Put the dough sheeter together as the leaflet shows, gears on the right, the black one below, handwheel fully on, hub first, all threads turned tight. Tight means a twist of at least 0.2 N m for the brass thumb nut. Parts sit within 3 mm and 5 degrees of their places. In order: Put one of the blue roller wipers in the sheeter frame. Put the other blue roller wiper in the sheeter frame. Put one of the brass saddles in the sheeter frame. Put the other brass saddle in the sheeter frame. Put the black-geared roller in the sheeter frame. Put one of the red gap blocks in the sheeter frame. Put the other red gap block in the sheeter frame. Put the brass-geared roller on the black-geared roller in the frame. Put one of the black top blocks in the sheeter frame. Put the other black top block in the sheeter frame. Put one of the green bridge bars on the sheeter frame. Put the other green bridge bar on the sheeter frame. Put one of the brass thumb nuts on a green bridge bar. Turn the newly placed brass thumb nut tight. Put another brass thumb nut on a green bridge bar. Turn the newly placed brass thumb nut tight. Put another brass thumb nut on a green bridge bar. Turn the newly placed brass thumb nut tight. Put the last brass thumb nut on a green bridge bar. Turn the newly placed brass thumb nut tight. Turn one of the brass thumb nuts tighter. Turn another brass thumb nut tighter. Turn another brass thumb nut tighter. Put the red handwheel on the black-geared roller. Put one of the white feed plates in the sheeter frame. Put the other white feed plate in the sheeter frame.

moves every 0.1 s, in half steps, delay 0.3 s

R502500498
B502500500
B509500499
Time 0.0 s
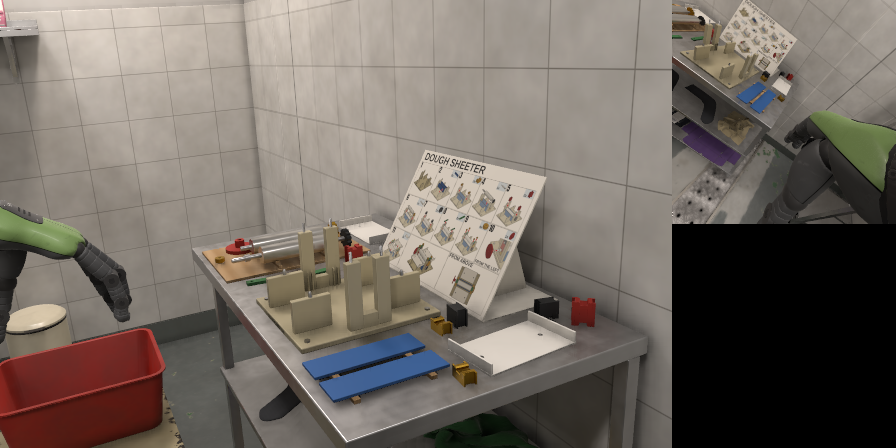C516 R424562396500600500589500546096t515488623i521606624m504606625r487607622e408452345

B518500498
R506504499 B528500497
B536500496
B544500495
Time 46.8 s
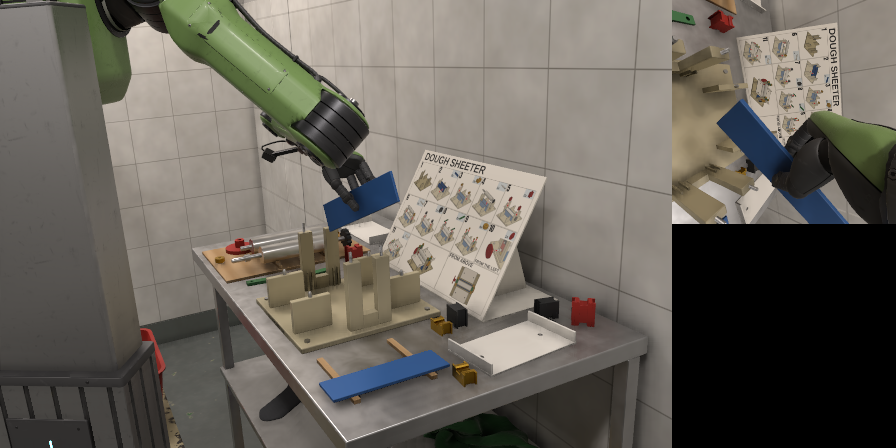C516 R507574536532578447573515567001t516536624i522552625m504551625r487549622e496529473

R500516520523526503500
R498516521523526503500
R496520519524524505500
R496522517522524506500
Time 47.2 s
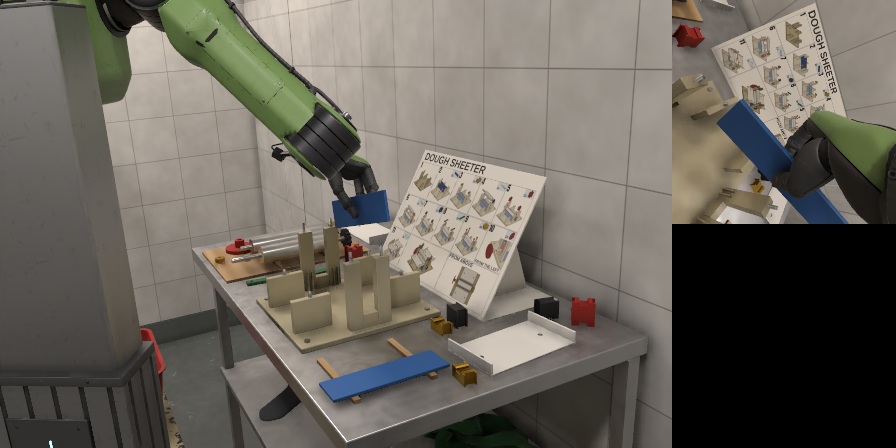C516 R507578541521587455583508555001t516536624i522552625m504551625r487549622e494533476

R493522514520522506500
R490520512518518506500
R490518508515512505500
R493514504511508504500
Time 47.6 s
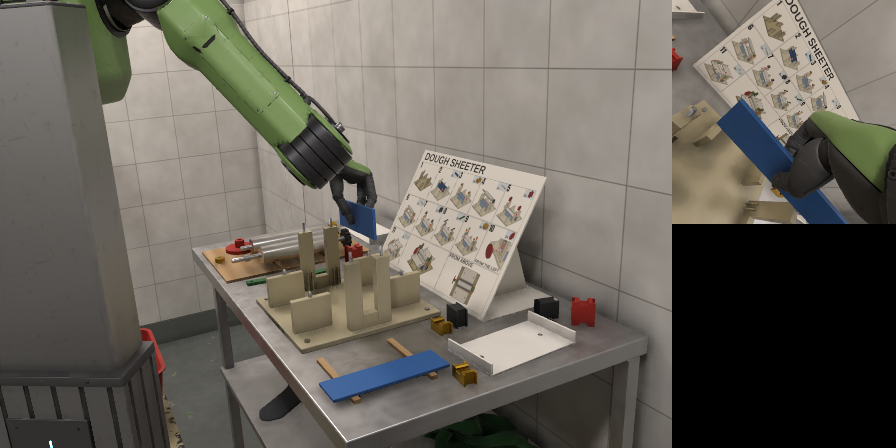C516 R506583546510594467592504539001t516536624i522552625m504551625r487549622e491536478

R496506501
hold
hold
hold
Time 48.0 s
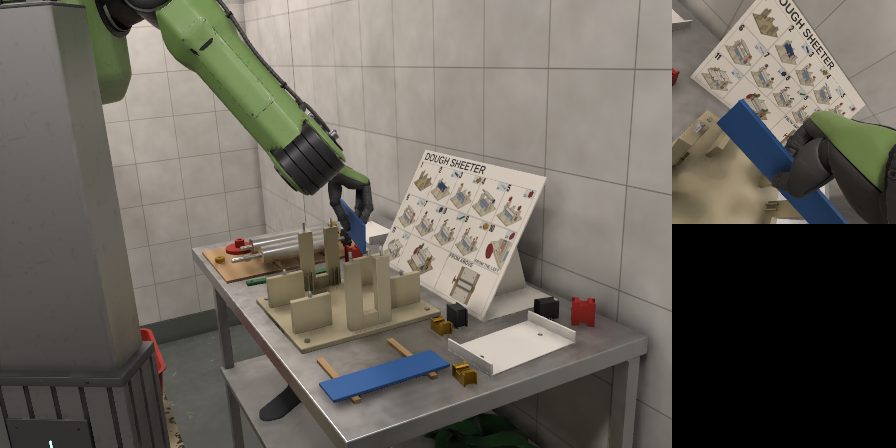C516 R504586548505597475595503531001t516536624i522552625m504551625r487549622e488539478

hold
R501500496
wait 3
R502502498
R502514498e501518504
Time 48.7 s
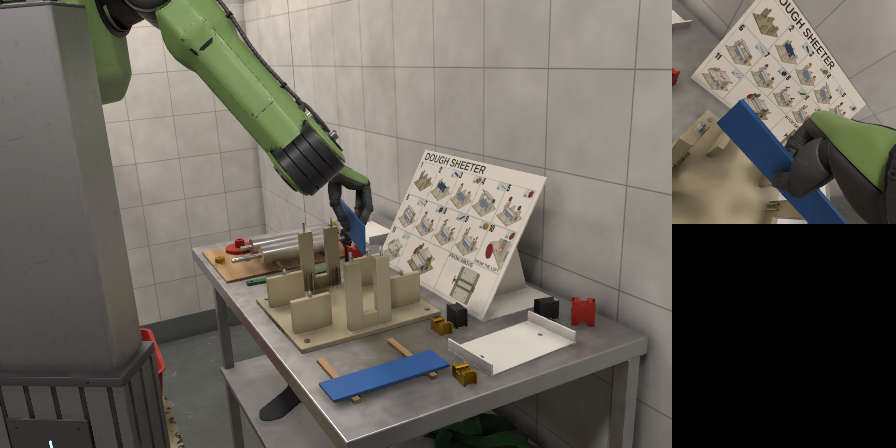C516 R504587548505597475595503531001t516536624i522552625m504551625r487549622e488539478

R500532498e500536502
R500544498e498546502
R500552498e496548501
R500552498e496548501
R500548498e498546502
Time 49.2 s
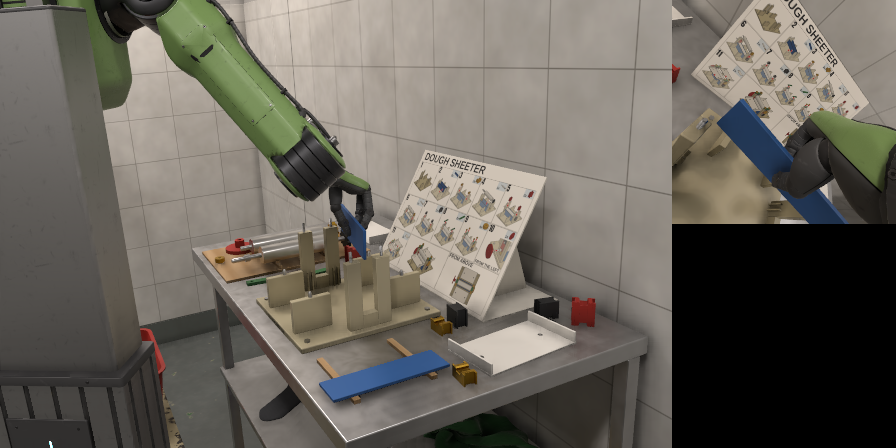C516 R504590548505597475595503531001t516536624i522552625m504551625r487549622e488542478

R500542498e498544502
R500540498e498544502
R500534498e501542504
R500520498e501530504
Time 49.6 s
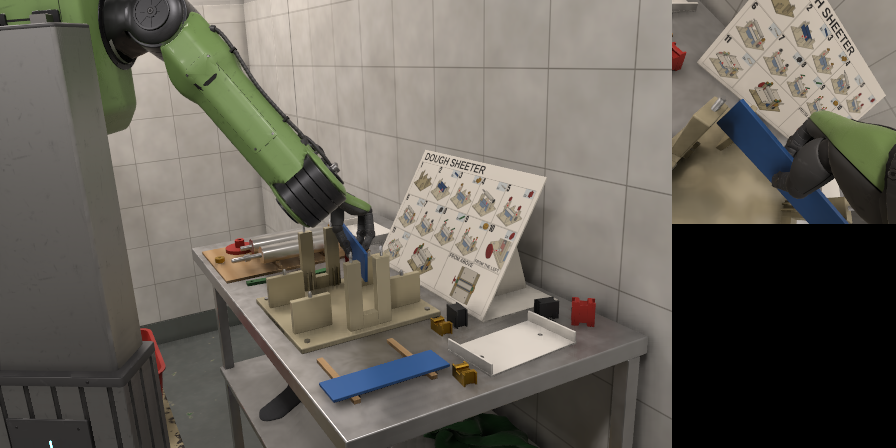C516 R504603548504597475595504531001t516536624i522552625m504551625r487549622e488555477

hold
hold
hold
hold
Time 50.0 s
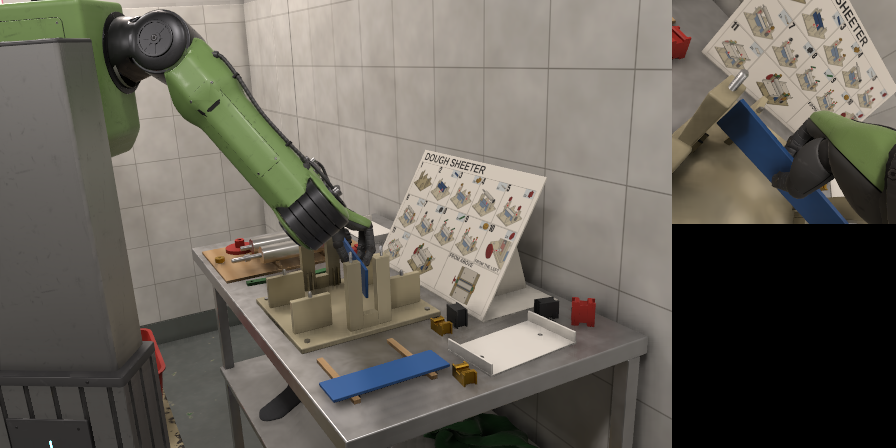C516 R504609548505597475595503531001t516536624i522552625m504551625r487549622e488561478

R503498497500498500500t500521492i498486494m500497499
R506498499500494498500t499519493i498488495m500498499
R506498499502490498500t499517494i498489495r501497499
R502500498502488500500t499515495i498490496
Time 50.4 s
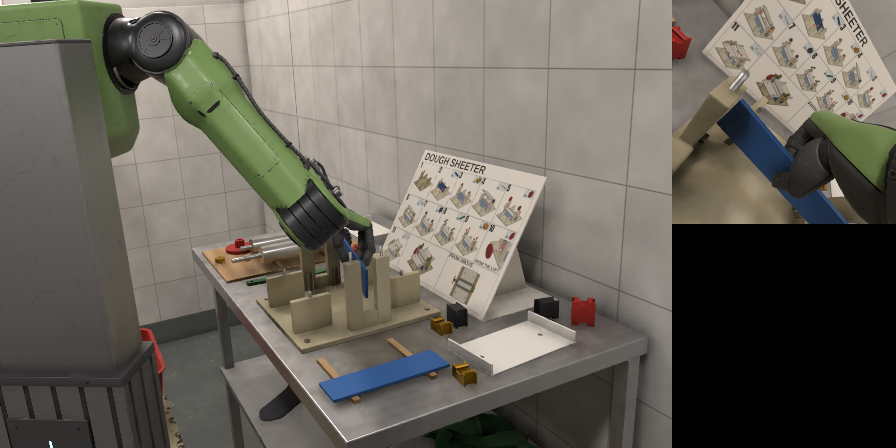C516 R504609548505597475595503531001t516536624i522552625m504551625r487549622e488561478

R499502496500486500500i498491496
R498502498500484500500t499514495i498492496m500499499r500498499
R500502498500484500500
R500502498500486500500i500492497
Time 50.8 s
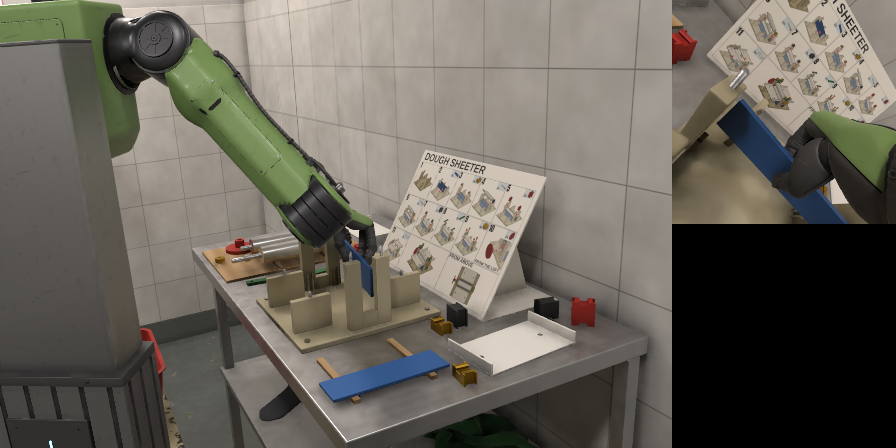C516 R505608548508597476593502537001t516535625i522552625m504551625r488549622e489559476

R500500498502488500500t500513496i500492497
R499500496502492500500t500512496
R499500496500494500500
R500500498500496500500
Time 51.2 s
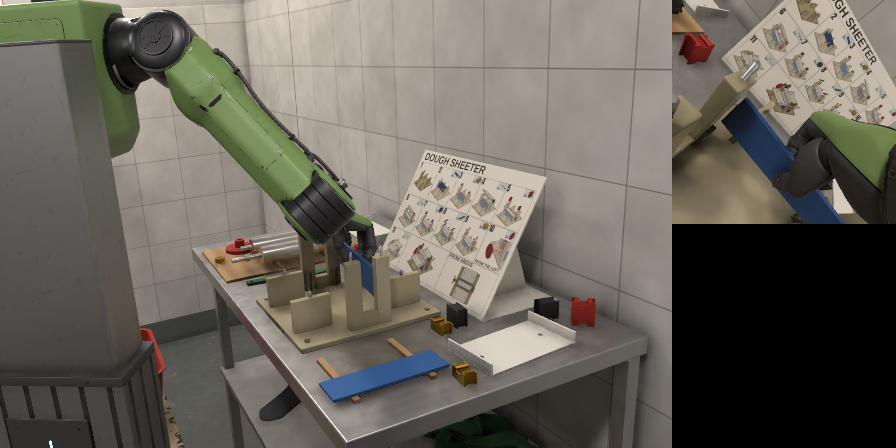C516 R505609549511597477588502548002t515536624i521553625m504552625r488549622e491557474

R500500498500498500500
hold
hold
R500500498500498500500
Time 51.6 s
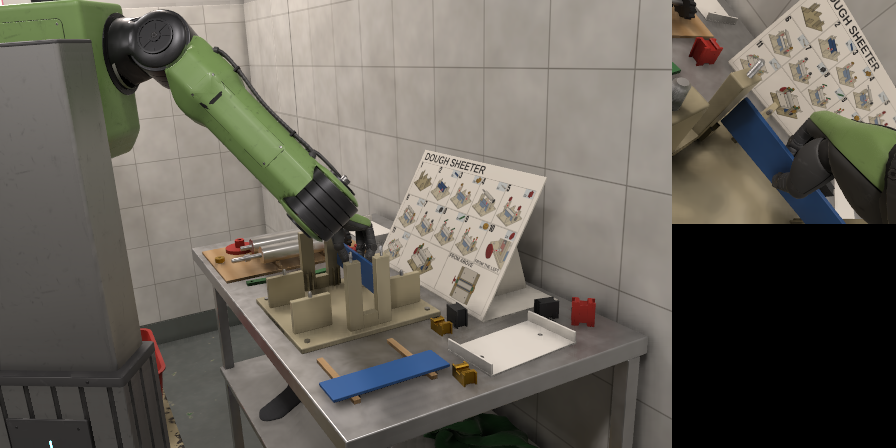C516 R505609549512597478585501552002t515536624i521553625m504552625r488549622e492555472

hold
R500502498500496500500
R500502498500494500500
R500500498502494500500
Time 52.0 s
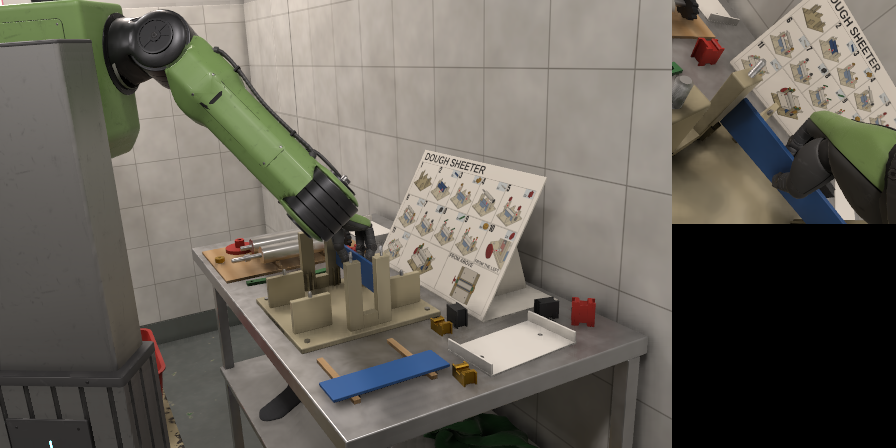C516 R505609549513597478585501553002t515536624i521553625m504552625r488549622e492555472

R500500498
R500500498500498500500
hold
hold
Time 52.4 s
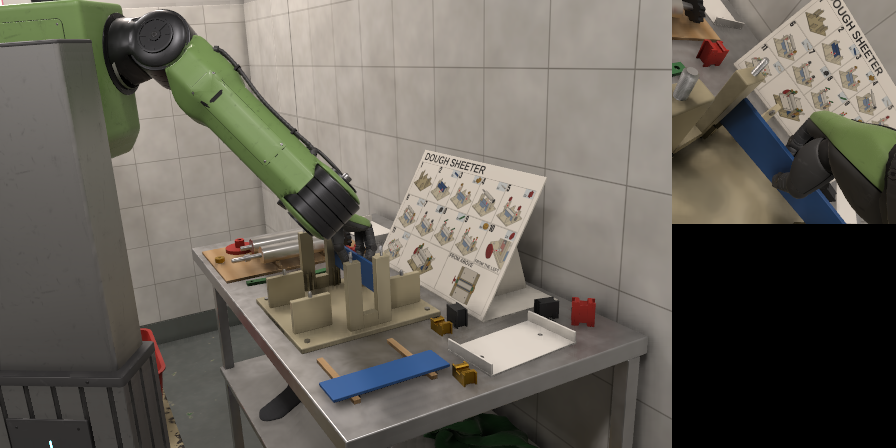C516 R505609549514597479583501556002t515536624i521553625m504552625r488549622e492554471

hold
R500502498
R500504498
R500506498500502502500
R500506498
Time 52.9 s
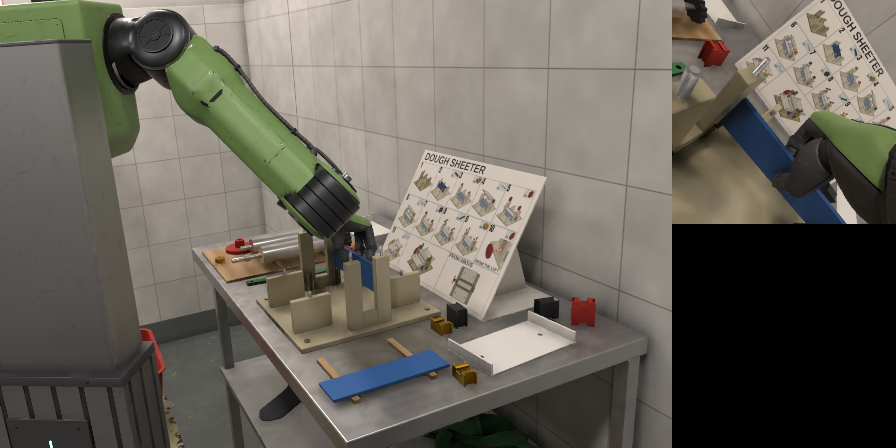C516 R505609549514597479582501557002t515536624i521553625m504552625r488549622e492554471

R500504498
hold
R498504498
R497504497
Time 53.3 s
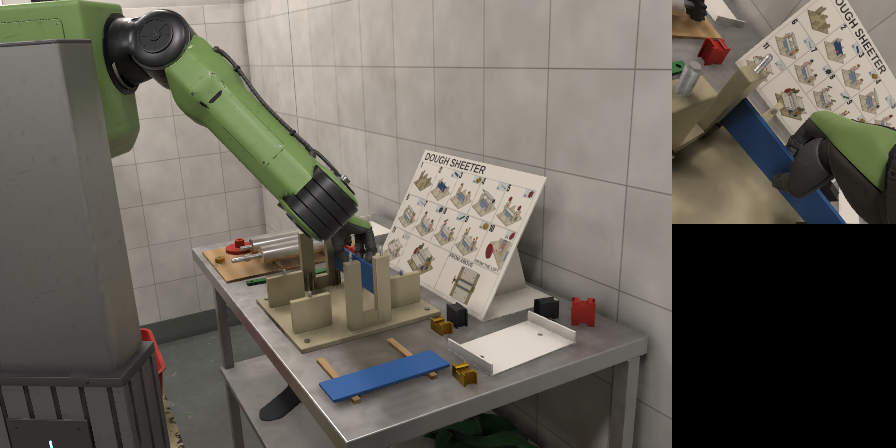C516 R504611549513597479583501556002t515536624i521553625m504552625r488549622e492555471

R497504497
R497504497498500500500
R497504497
R497504495
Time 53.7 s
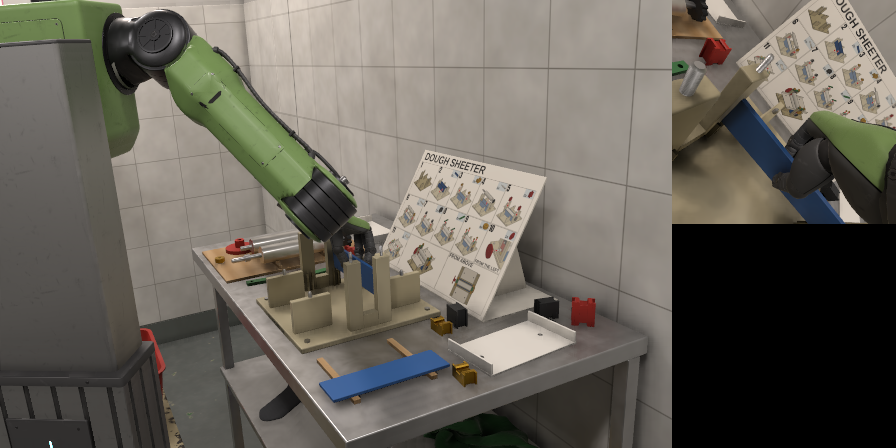C516 R504611549512597479583502556002t515536624i521553625m504552625r488548622e491555471

hold
R495502497500500502500
R495502497
R497504497
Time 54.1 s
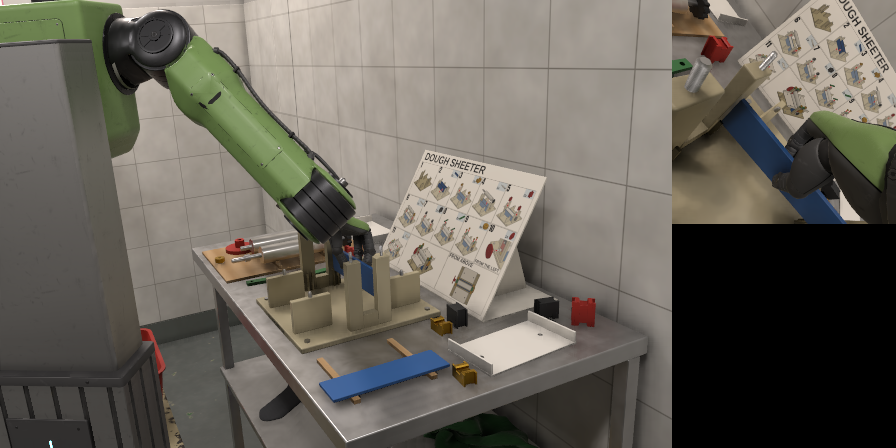C516 R503611548512597478583503556002t515536624i521553625m504552625r488548622e491556471

hold
R500506498
R502506500
R504506499
hold
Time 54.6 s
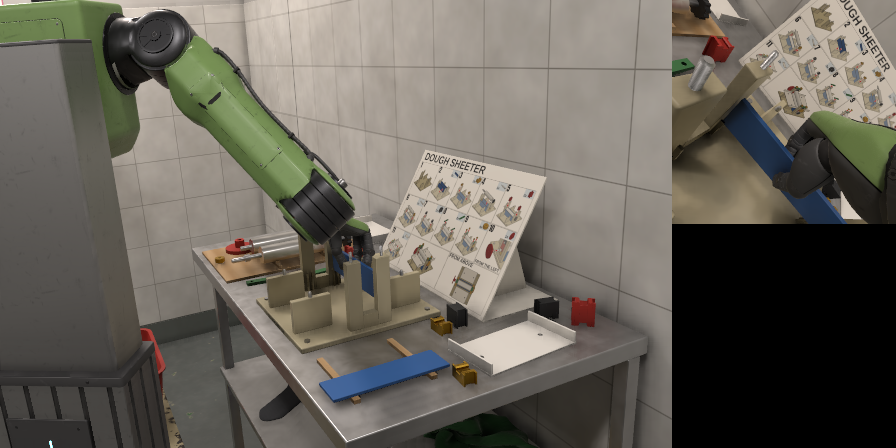C516 R503612548511597478583503556002t515536624i521554626m504552625r488548622e490556471

R506506501
R506506501500498500500t501512496m500499500r500499500
hold
R506504499500500500500
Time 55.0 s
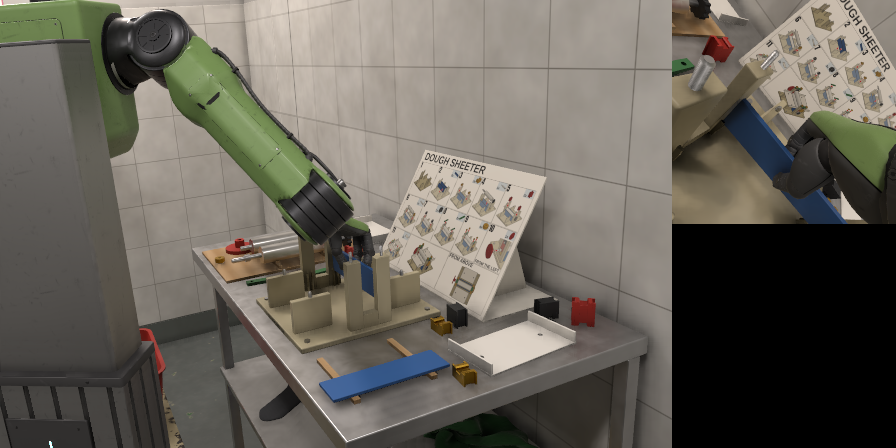C516 R503612548511597478583503556002t515536624i521553625m504552625r488548622e490556471

hold
hold
Rt502513496m500501500r500498499
R504498499e500494500
R504488499t503513496m500498498e500484500
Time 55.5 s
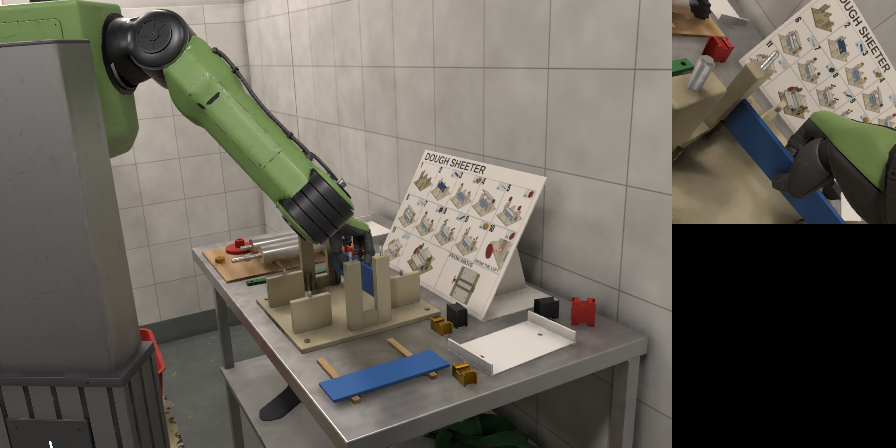C516 R503612548512597478583503556002t515535624i521552625m504551625r488548622e490556471

R504482499e500480500
hold
hold
hold
Rt501513496m500499500
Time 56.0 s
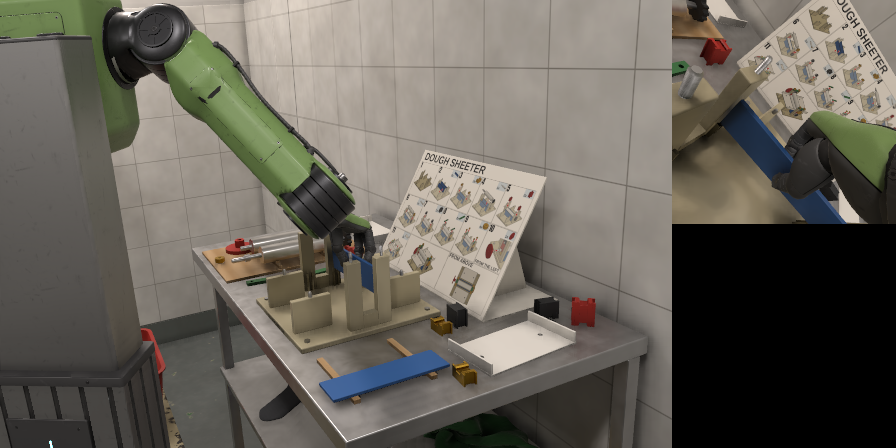C516 R504609549512597478583503556002t516535624i521553625m504551624r487548622e490553471

hold
hold
R500494498e498496502
R500488498e498490502
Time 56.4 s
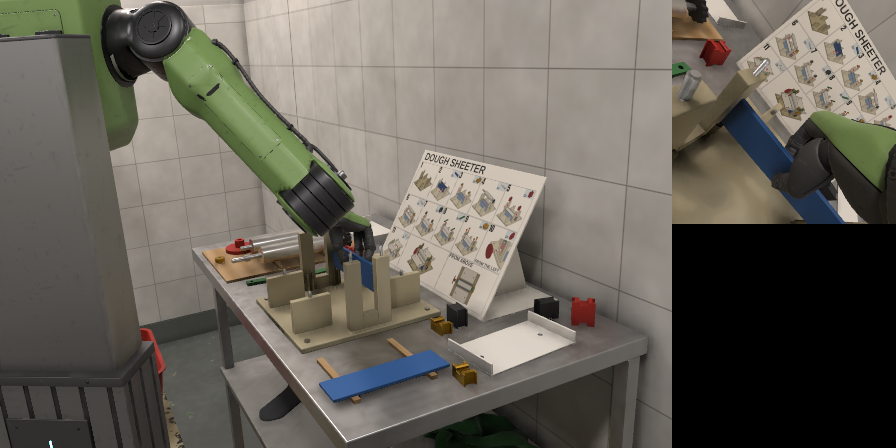C516 R504609548512597478583503556002t516535624i521553625m504551624r487548622e490553471

R500488498e498490502
hold
hold
hold
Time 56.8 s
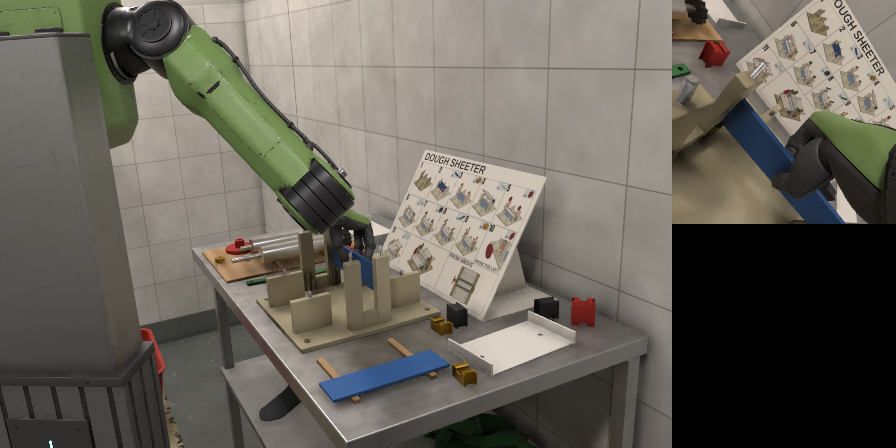C516 R504608549512597478583503556002t516535624i521553625m504551625r487548622e490551471

hold
R502502498
R502504498502498500500
R502506498502498502500
R502506500504498501500
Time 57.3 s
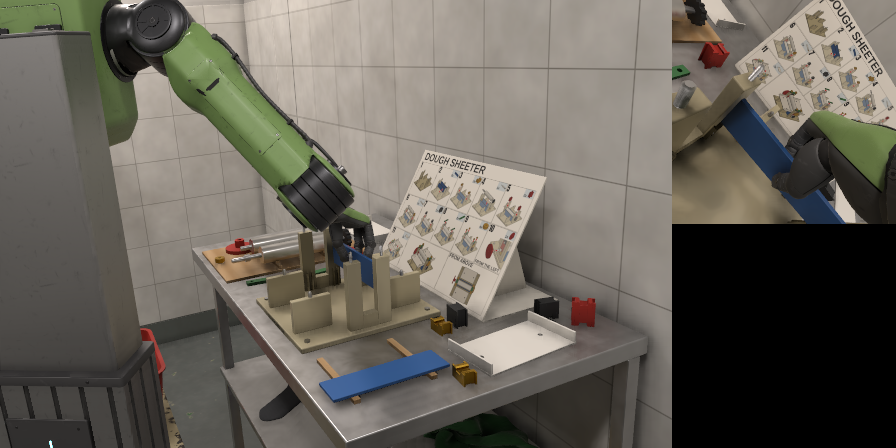C516 R504608549512597478583503556002t516536624i521553625m504551625r487548622e490551471

R502506500
R502504498
hold
hold
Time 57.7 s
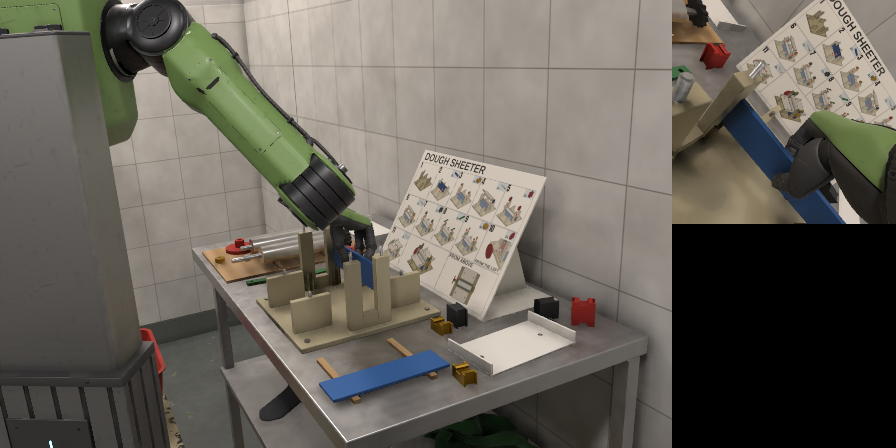C516 R504609549511597480582502558002t516536624i521553625m504551625r487548622e491550470

R500500498
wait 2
R500502498
R500504498t500513496m501499500
R500506498
R500506498500500502500
R500506498
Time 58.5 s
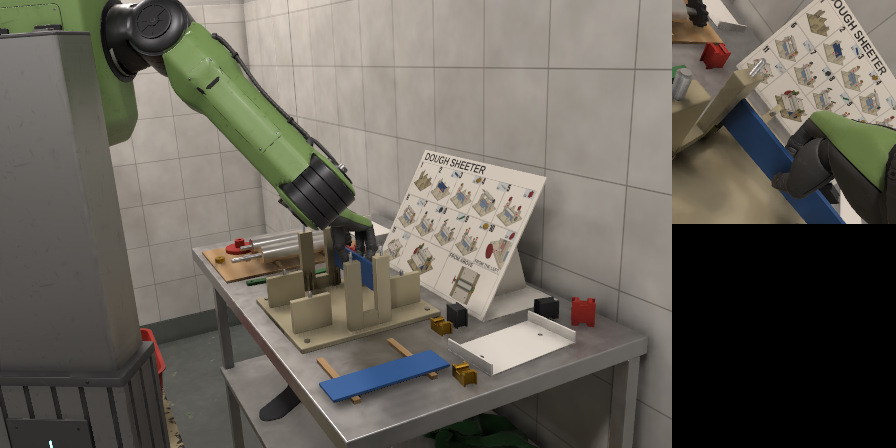C516 R505610549511597480582502558002t516536624i521553625m504551625r487548622e490551470

R500504498
hold
R500502498
R497504497
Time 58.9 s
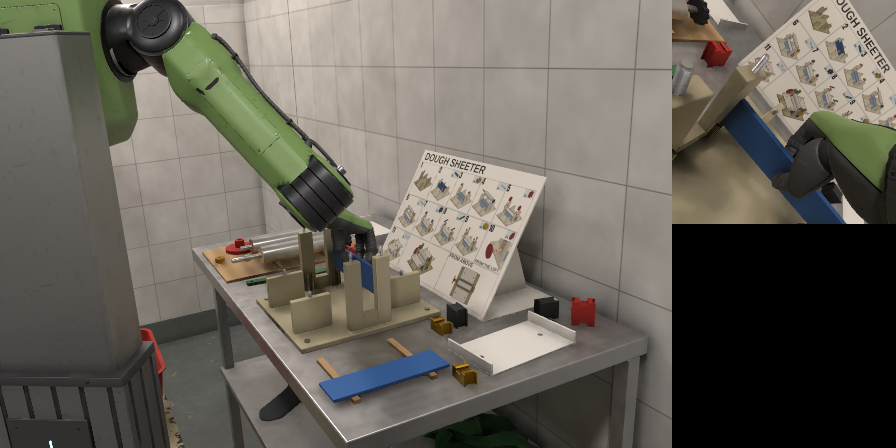C516 R505611549510597480582503558002t515536624i521553625m505551625r487548622e490551470

hold
R497504497
R497504497
R497504497
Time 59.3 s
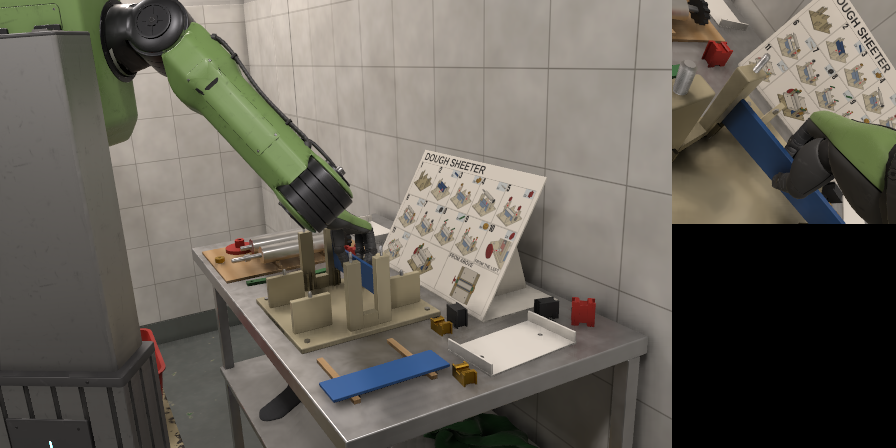C516 R504611549510598480582503558002t515536624i521553625m505551625r487547621e490551470

R497504497500500502500
R497506495
R497502495
R495500495498500500500
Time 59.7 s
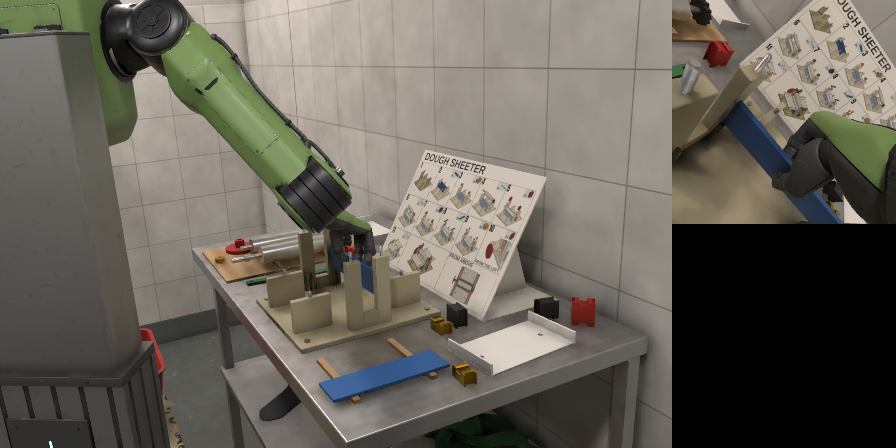C516 R504611549510598480582503558002t515535624i521553625m505551625r487547621e490551470

hold
R495502497
R497504497
R500504498
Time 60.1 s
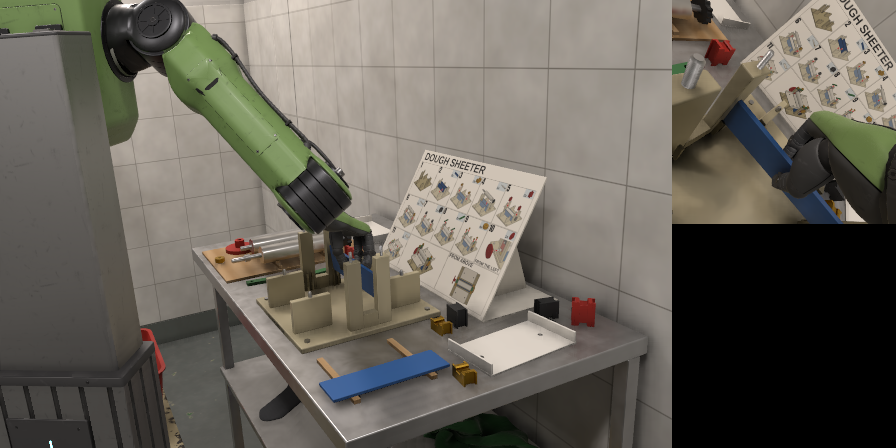C516 R503612548509598480582504558002t516536624i521554626m505552625r487547621e489552469

R502504500
R502502500
R502500500
R504500499
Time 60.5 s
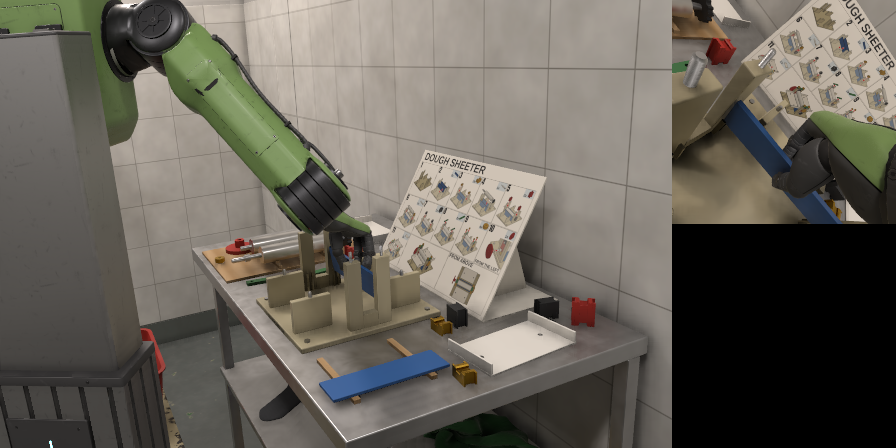C516 R503612548509598480582504558002t516536624i521554626m505552625r487547621e489552470

R504500499
R502500500
hold
hold
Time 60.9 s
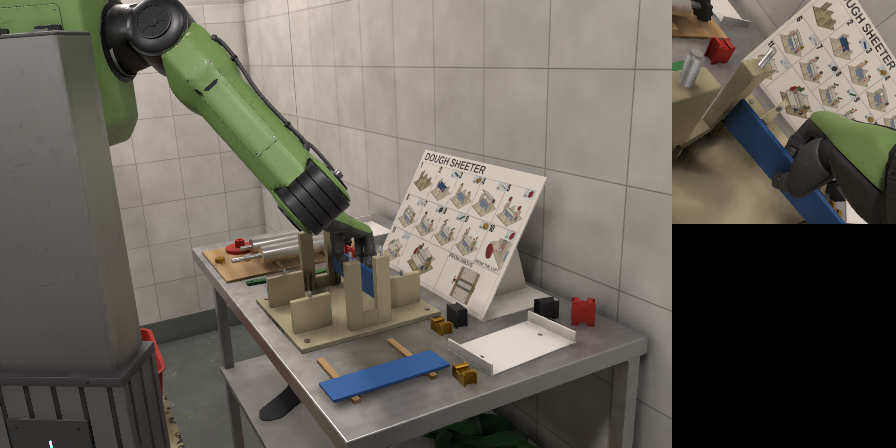C516 R504612548509597480582504558002t516536624i521554625m505552625r487548622e489552470

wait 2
R500500498
R500502498
R500504498
R500506498e502508500
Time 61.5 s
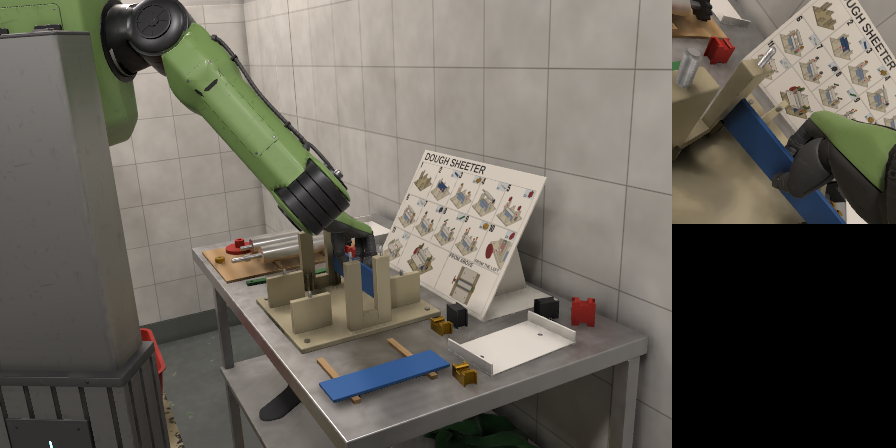C516 R504613549509597480582504558002t516536624i521553625m505552625r487548622e489552470

R500506498e504512499
R500506498e504512499
R502506498e502510500
R502508498e502510500
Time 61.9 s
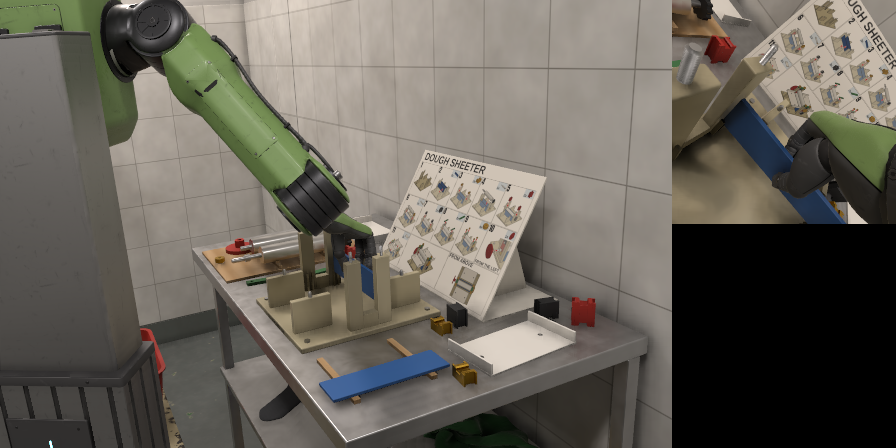C516 R504614549509598480582504558002t516536624i521553625m505552625r487548622e489553470

R500510498e502512500
R500510498e502514500
R500510498e500512500
R500508498e500510500
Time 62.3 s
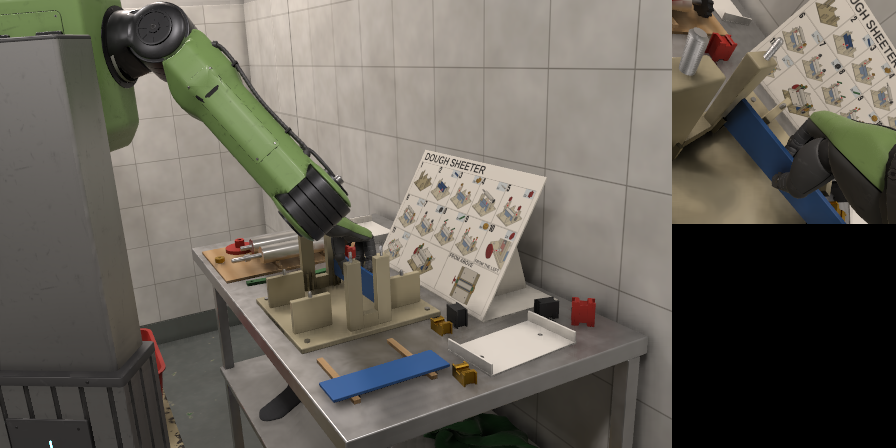C516 R504615549509597480582504558002t516536624i521553625m505552625r487548622e489554470

R500508498e500510502
R500510498e500512502
R500510498e502512502
R500508500e504512501
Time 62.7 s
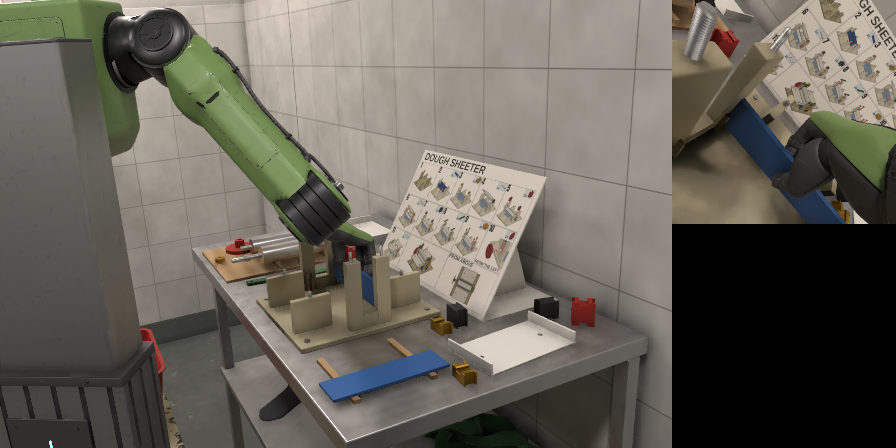C516 R504617549509597480582504558002t516536624i521553625m505552625r487548622e489557470

R500506498e502510502
R500506498e502510500
R502506498e502508500
R502506498e502508500
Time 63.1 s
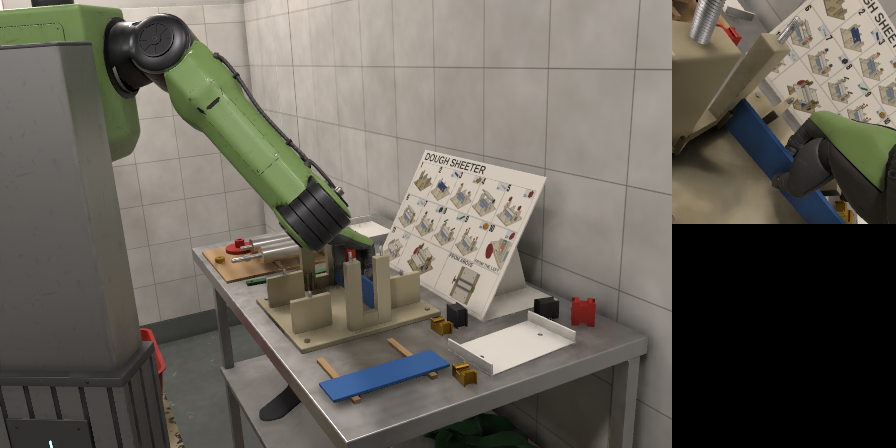C516 R504620549509598480582504558002t516536624i521553625m505552625r487548622e489559470

Re500506500
R500502498
hold
hold
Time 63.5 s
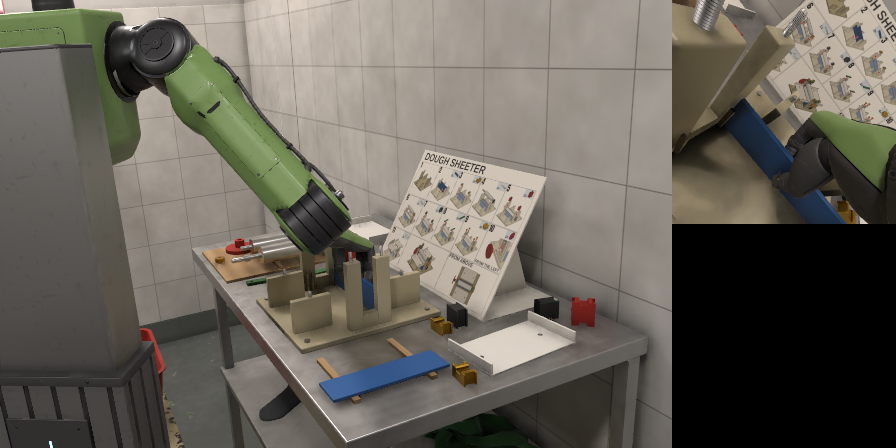C516 R504621549509597480582504558002t516536624i521553625m505552625r487548622e489560470

hold
Rt500506498i500496498m500499499r500499500
Rt500499500i500499500m500499500r500499500
Rt500499500i500501500m500502500r500502500
Rt500498500i500503500m500503500r500504500
Rt500497500i500504500m500505500r500505500
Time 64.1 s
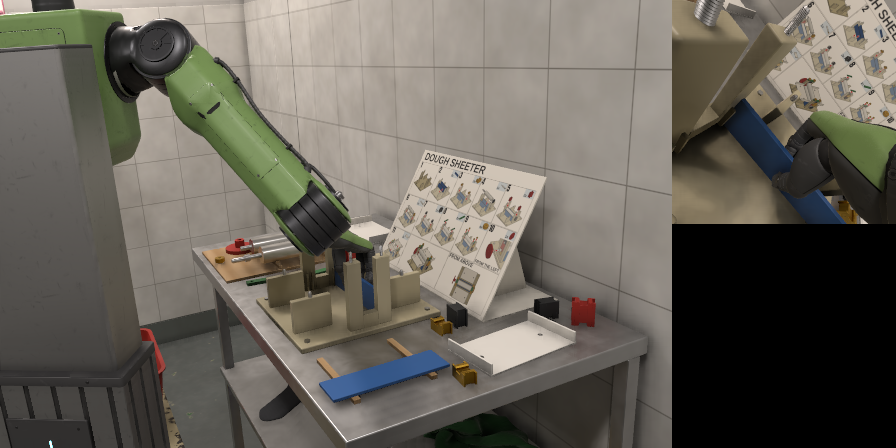C516 R504621549509597480582504558002t516536624i521554625m505552625r487548622e489560470

Rt500494500i500508500m500510500r500509500
Rt500496500r500513500
Rt500499500r501509499
Rr501506500
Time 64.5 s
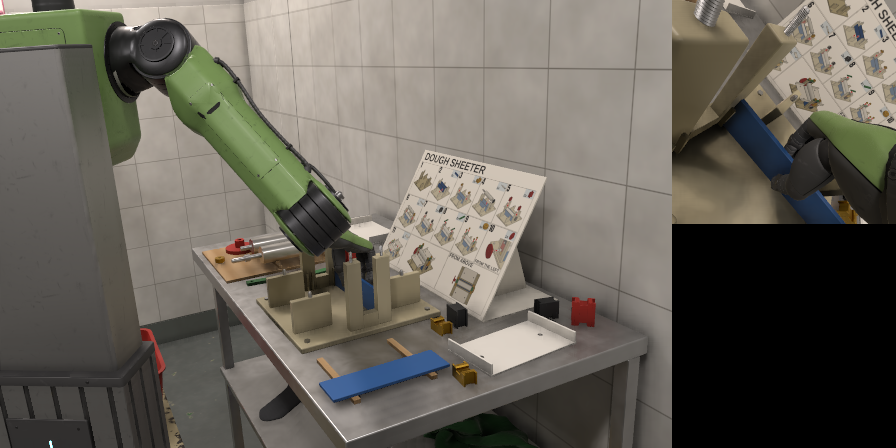C516 R504621549509597480582504558010t516532625i521557626m504556625r487552622e489560470

hold
Rr500501500
Rt499500500
hold
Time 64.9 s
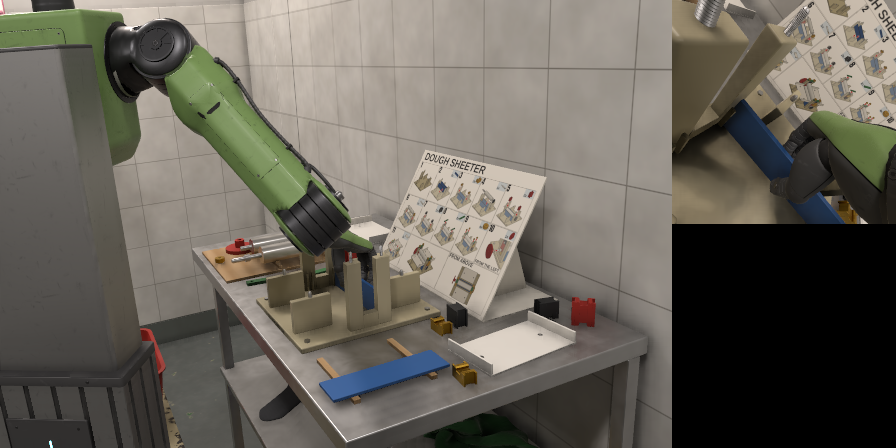C516 R504621549509597480582504558019t515530625i521563626m504563625r488564621e489560470

hold
R500496498
R500484498e502486500
R502466498e500468500
R502454498e502454502
R502448498e504452501
R502446498e504452501
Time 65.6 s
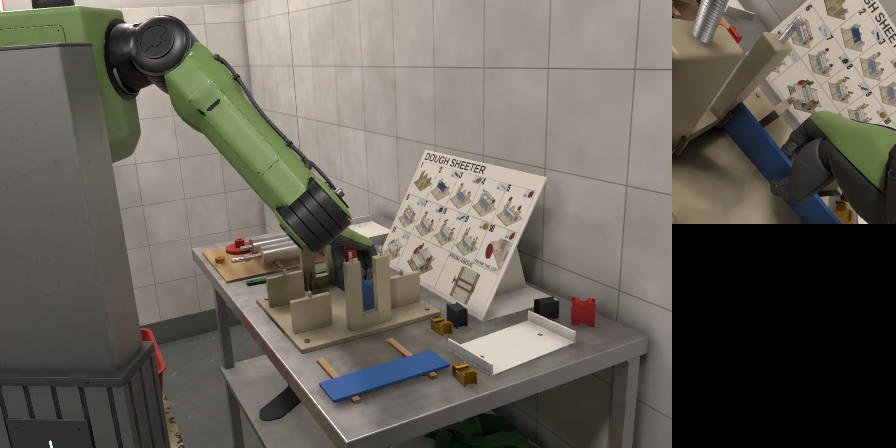C516 R504618549509598480582504558019t515530625i521563626m504563625r488564621e489559470

R502452498e502456502
R500466498e496462501
R500482498
hold
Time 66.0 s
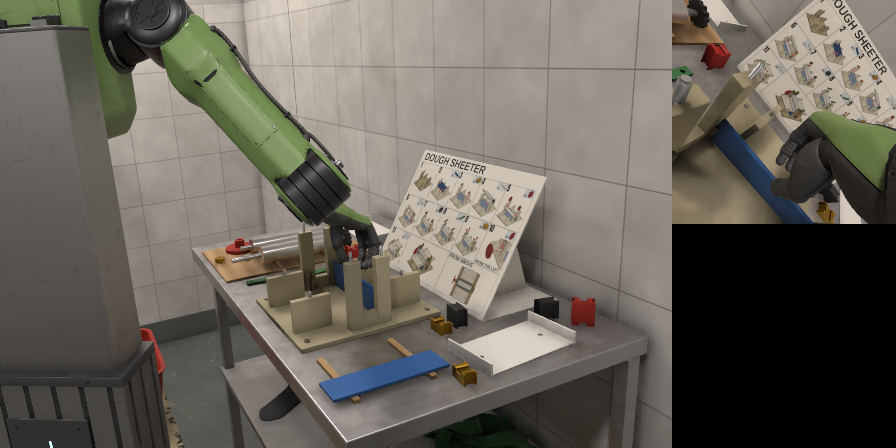C516 R504607549510597480582504557019t515530625i521563626m504563625r488564621e489548470

hold
hold
hold
R508500500502506500500t500495500i500506500m500506500r500505500
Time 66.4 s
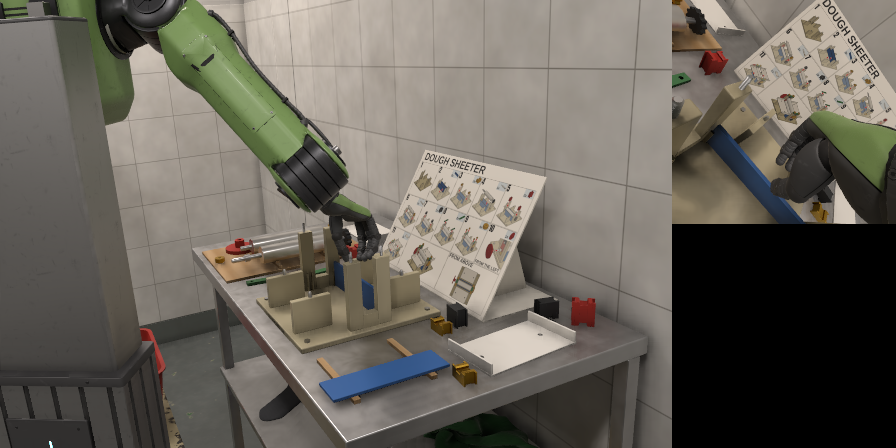C516 R504604549509597480582504558019t515530625i521563626m504563625r488564621e489543470

R517498504504516499500t500487500i500514500m500514500r500512500
R526496507506524499500t500479500i500521500m500518501r500518500
R530496508506528499500t500481500i500519500m500519500r500515501
R534494507505530497500r500513500
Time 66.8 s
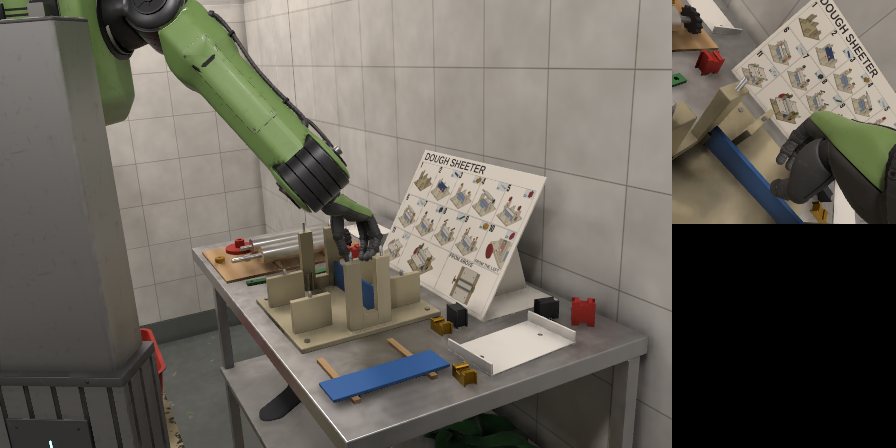C516 R505604549509598480584503555024t515527625i521566626m504566625r488567621e489543470

R534492507507530496500r500508500
R534490505507530496500
R533488503507530494500
R533488503507528494500
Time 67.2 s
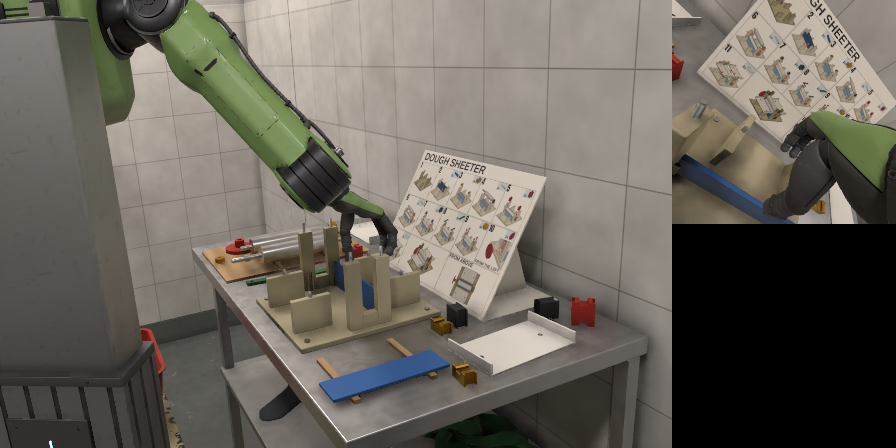C516 R513603552507598484594499533067t515506625i521588626m504588625r488587622e490545476

R533490501507528494500
R529492500507526496500
R522492499505522497500
R518492498503516497500
